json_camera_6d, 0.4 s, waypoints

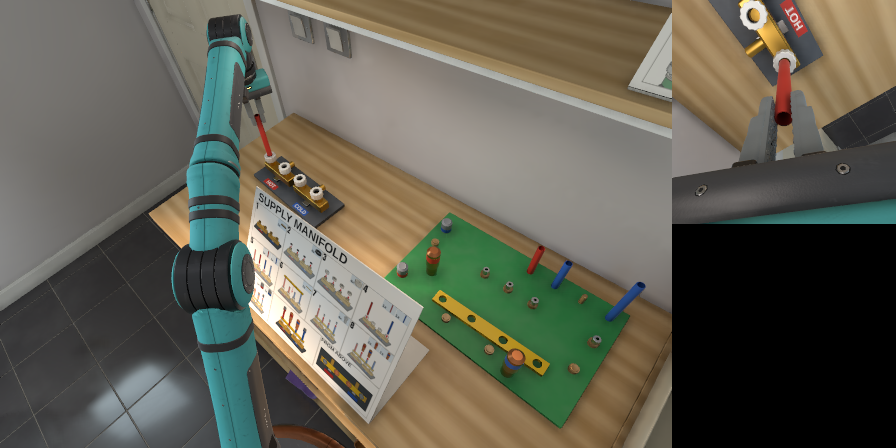R -210 -282 1058, 13 61 78, -92 36 -13, 14. Base. Camera 833, -13 -61 -78
{"arm": {"position": [-0.210, -0.282, 1.058], "rotation": [0.361, 0.703, -0.613, -0.924, 0.358, -0.133], "gripper": 0.014}, "base": [0.000, 0.000, 0.000]}

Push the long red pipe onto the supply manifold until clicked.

{"arm": {"position": [-0.207, -0.266, 1.077], "rotation": [0.361, 0.703, -0.612, -0.924, 0.358, -0.133], "gripper": 0.008}, "base": [0.000, 0.000, 0.000]}
